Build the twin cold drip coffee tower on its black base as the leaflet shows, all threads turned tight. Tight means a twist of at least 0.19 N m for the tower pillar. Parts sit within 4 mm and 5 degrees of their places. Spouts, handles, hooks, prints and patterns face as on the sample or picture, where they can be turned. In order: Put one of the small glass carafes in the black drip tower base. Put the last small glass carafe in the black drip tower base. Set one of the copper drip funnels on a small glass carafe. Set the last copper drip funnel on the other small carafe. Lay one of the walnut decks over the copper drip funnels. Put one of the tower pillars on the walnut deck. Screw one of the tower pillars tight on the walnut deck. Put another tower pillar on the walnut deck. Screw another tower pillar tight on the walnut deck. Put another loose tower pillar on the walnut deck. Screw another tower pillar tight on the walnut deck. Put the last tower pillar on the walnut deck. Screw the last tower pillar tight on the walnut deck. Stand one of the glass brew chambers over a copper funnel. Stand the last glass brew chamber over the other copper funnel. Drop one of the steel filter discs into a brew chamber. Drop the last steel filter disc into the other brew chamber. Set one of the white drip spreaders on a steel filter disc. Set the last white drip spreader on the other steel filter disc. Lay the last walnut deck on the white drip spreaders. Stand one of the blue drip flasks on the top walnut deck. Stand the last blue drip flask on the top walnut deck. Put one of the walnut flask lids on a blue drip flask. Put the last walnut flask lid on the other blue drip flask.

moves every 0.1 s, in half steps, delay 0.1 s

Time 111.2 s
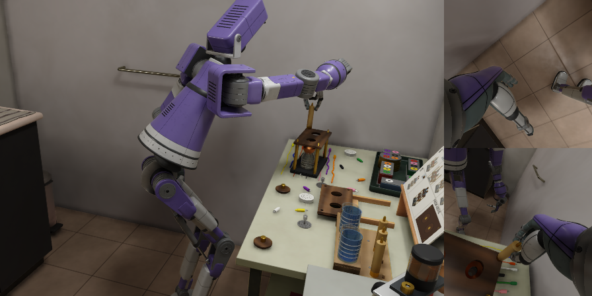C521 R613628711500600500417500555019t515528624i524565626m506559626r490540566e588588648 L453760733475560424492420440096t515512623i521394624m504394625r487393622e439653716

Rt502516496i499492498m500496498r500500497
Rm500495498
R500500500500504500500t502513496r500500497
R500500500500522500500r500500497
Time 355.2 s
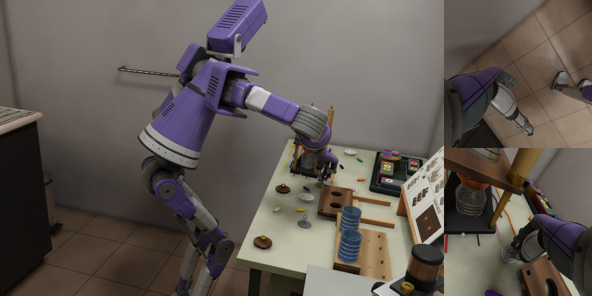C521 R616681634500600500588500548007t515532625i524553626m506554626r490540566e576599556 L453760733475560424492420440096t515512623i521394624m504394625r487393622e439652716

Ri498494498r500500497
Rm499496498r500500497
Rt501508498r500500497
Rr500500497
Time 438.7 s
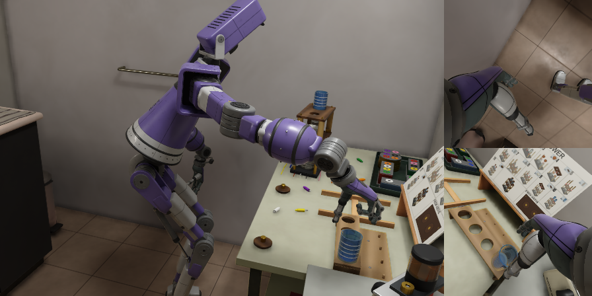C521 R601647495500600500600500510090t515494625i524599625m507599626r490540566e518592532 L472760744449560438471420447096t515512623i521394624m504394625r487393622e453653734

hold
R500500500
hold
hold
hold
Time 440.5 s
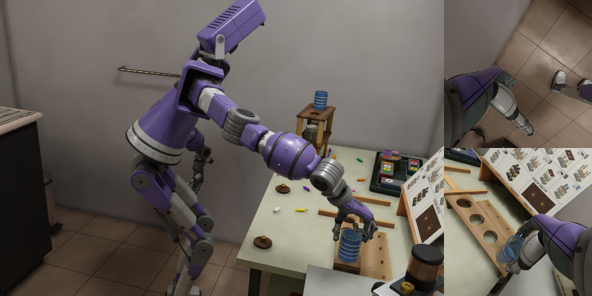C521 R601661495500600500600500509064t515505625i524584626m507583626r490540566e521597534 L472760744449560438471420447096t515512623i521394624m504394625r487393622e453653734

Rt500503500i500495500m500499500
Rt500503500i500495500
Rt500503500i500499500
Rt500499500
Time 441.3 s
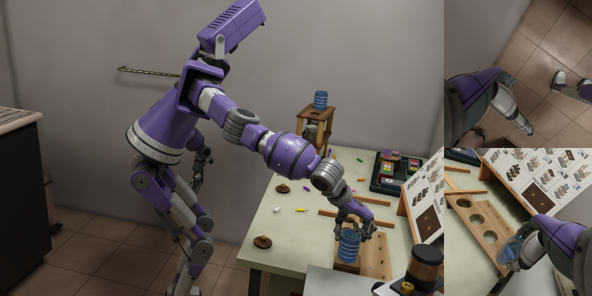C521 R601661495500600500600500509053t515510625i524578626m507578625r490540564e521597534 L472760744449560438471420447096t515512623i521394624m504394625r487393622e453653734

R500500500t501523497i499487498m500488498r500500497
hold
Rr500500497
hold
Rr500501497
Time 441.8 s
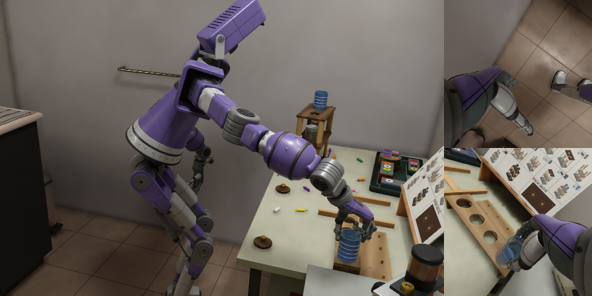C521 R601661495500600500600500509052t515511625i524577625m507578625r490540560e521597534 L472760744449560438471420447096t515512623i521394624m504394625r487393622e453653734

hold
hold
R500496500r500501499
R500490500
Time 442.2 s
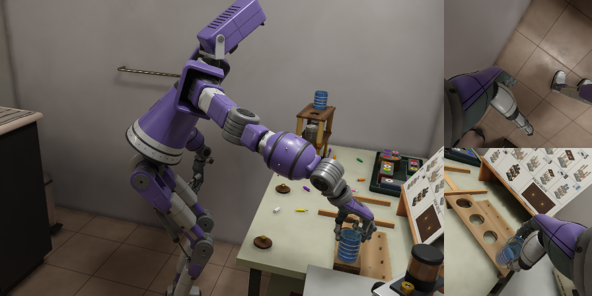C521 R601661495500600500600500509052t515511625i524577625m507578625r490541557e521597534 L472760744449560438471420447096t515512623i521394624m504394625r487393622e453653734

R500482500
R500472500t502523497r500501499
R500454500502500499500
R499434502
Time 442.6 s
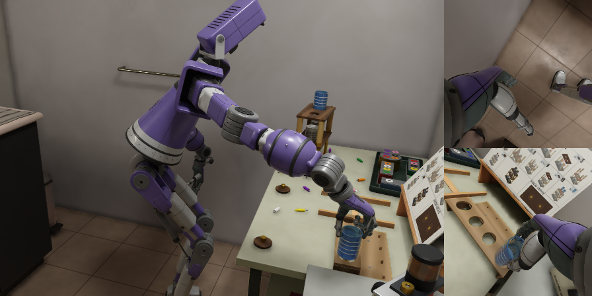C521 R601657495500600500600500509052t515510625i524577625m507578626r490542556e520596533 L472760744449560438471420447096t515512623i521394624m504394625r487393622e453653734

R500414515
R501404535500498500500
R502414562500494500500
R504436584500492500500
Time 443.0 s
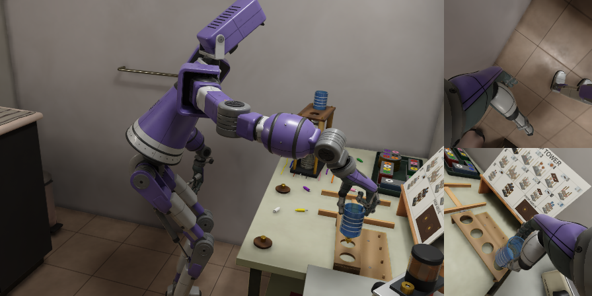C521 R601639499500600500600500510052t515510625i524577625m507578626r490543556e515591531 L472760744449560438471420447096t515512623i521394624m504394625r487393622e453653734

R504452600500490500500
R504462607500490500500
R505468611500490500500
R504470609502492499500
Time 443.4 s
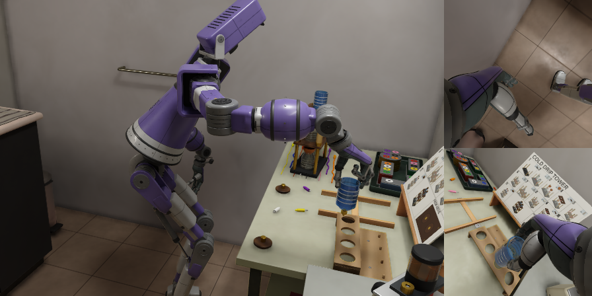C521 R602630520500600499599500516052t515510625i524577625m507578626r490543556e507589529 L472760744449560438471420447096t515512623i521394624m504394625r487393622e453653734

R504470609502492501500
R504468609502490501500
R505468611502490499500e516486504 Le499500498
R505468611500490500500
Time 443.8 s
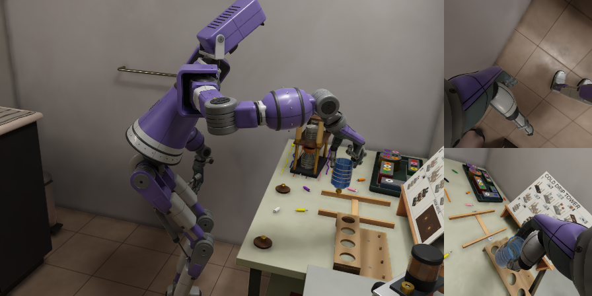C521 R603624542500600500597500522052t515510625i524577625m507578626r490543556e507588529 L472760744449560438471420447096t515512623i521394624m504394625r487393622e453653734

R504466607500490500500
R504470607501490502500
R504468609502490499500
R505468611502490499500
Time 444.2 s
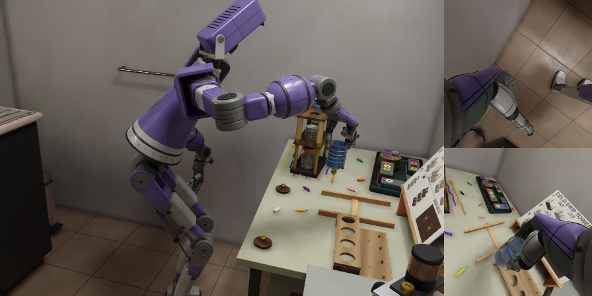C521 R604617565500600500596500529052t515510625i524577625m507578626r490543556e512585530 L472760744449560438471420447096t515512623i521394624m504394625r487393622e453653733

R505468611500492500500
R505470611500492500500
R504470607500490500500e556472531
R504468607502490501500e557468534
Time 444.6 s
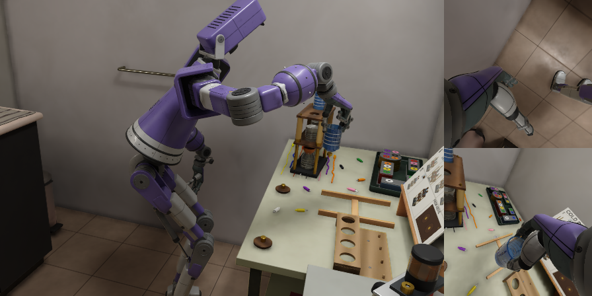C521 R605611585500600500594500534052t515510625i524577625m507578626r490543556e523582535 L472760744449560438471420447096t515512623i521394624m504394625r487393622e453653733

R504466609502490499500e561466542
R504468609502490499500
R504470609500492500500
R504470609500492500500
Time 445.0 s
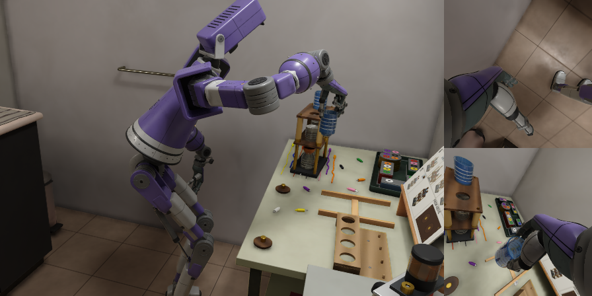C521 R606604610500600500591500541052t515510625i524577625m507578626r490543556e535575543 L472760745449560438471420447096t515512623i521394624m504394625r487393622e454653733

R504468609500490500500
R504466609502490499500e554466568
R504468609500490500500t503523497m499489497e549462574
R504468609500492500500e546466579
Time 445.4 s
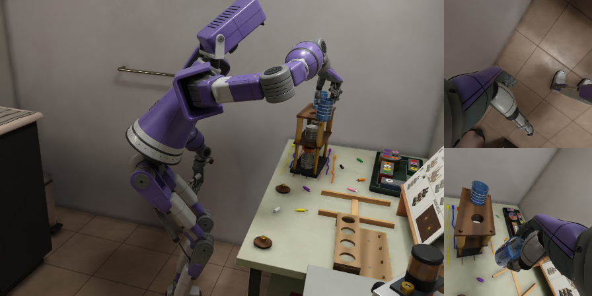C521 R607598633500600500588500547052t515510625i524577625m507578626r490543556e547569556 L472760744449560438471420447096t515512623i521394624m504394625r487393622e454653733

R505468611500492500500e543470584
R504470607502492499500e534472582
R504468607501490498500
R503472603501490498500
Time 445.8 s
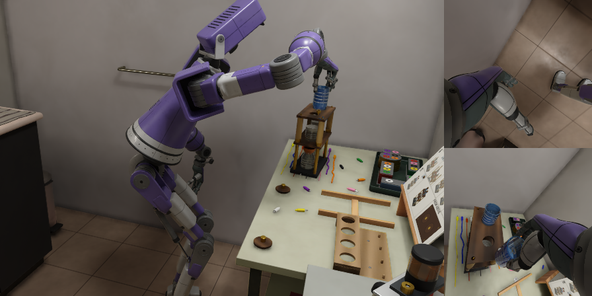C521 R608592655499600500585501553052t516510625i524577625m506577625r490543556e556563573 L472760744449560438471420447096t515512623i521394624m504394625r487393622e453653733

R503494586500492500500
R503518564500496500500
R503528532t500523496
R501524512
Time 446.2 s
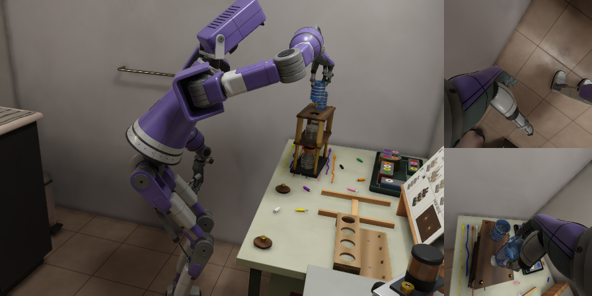C521 R608592672499600500583501556052t516510625i524577625m506577625r490543556e561561589 L472760745449560438471420447096t515512623i521394624m504394625r487393622e453653733

R500514500
hold
hold
R500498500500498500500
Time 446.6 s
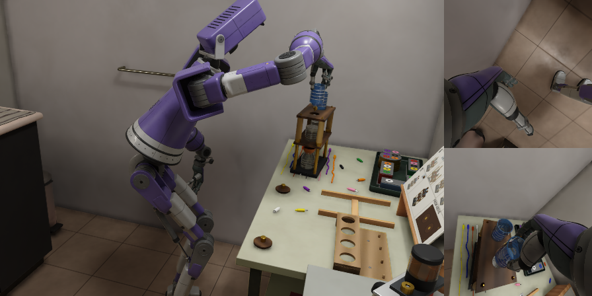C521 R608594672500600500583500556052t515510624i524577625m506577625r490543556e562562589 L472760744449560438471420447096t515512623i521394624m504394625r487393622e453653733

hold
hold
hold
R498506499498500499500
R496512499
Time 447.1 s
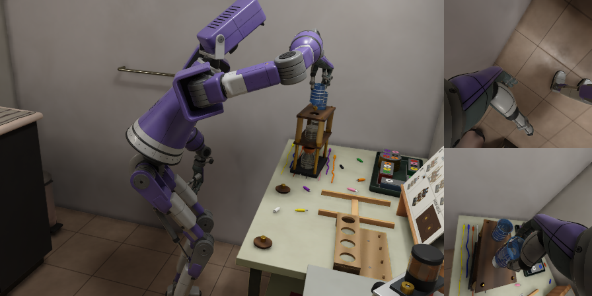C521 R608594672500600500582500557052t515510624i524577625m506577625r490543556e562562589 L472760744449560438471420447096t515512623i521394624m504394625r487393622e453653733

R496524499e498500492
R498532501e500506492
R500536500
R500536500
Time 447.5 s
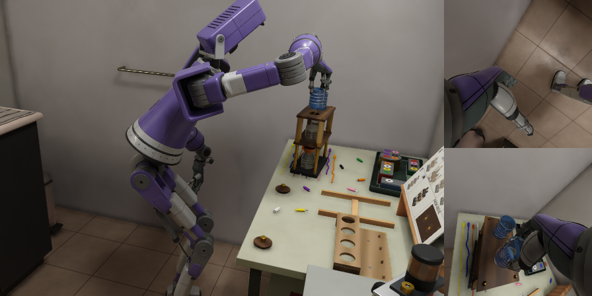C521 R608600672501600499582500557052t515510624i524577625m506577625r490543556e562563588 L472760744449560438471420447096t515512623i521394624m504394625r487393622e453653733

R500530500
R499524498
R500518500
R500512500
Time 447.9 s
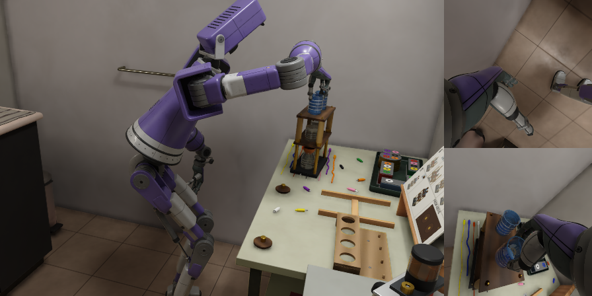C521 R608606672500600499582500557052t515510624i524577625m506577625r490543556e563566587 L472760744449560438471420447096t515512623i521394624m504394625r487393622e453653733

R500508500
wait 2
Rt500512499i499494499m500495499
Rt501500500i500500501m500499500
Rt500499500i500501500m500501500
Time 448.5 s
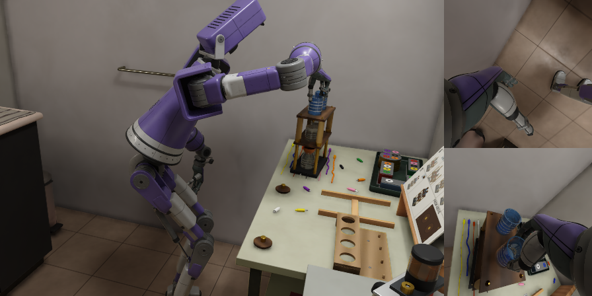C521 R608607672501600499582500557052t515510624i524577625m506577625r490543556e563567587 L472760744449560438471420447096t515512623i521394624m504394625r487393622e453653733

Rt500499500i500502500m500502500
Rt500499500i500502500m500502500
Rt500498500i500503500m500503500
Rt500493500i500510500m500510500r500499504
Rt500495500r500498506
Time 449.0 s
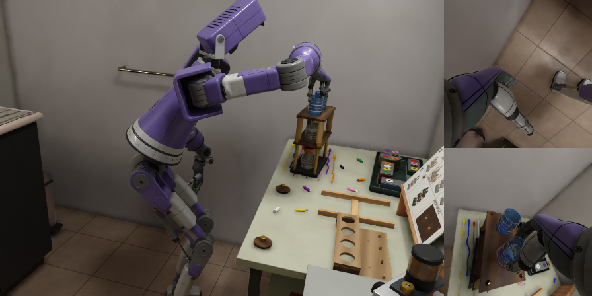C521 R608607672500600499582500557058t515507624i524580626m506580625r490543556e563567587 L472760744449560438471420447096t515512623i521394624m504394625r487393622e453653733

Rt500499500r500497507
Rr500499505
Rr500500504
R500498500
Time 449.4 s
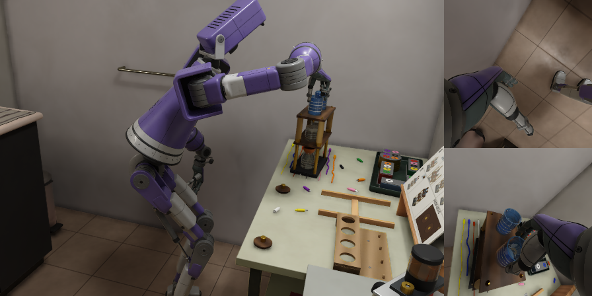C521 R608607672500600499582500557071t515503624i524589626m506589625r490540563e563567587 L472760744449560438471420447096t515512623i521394624m504394625r487393622e453653733

R500492500
R500484500r500500501
R500468500
R499448498
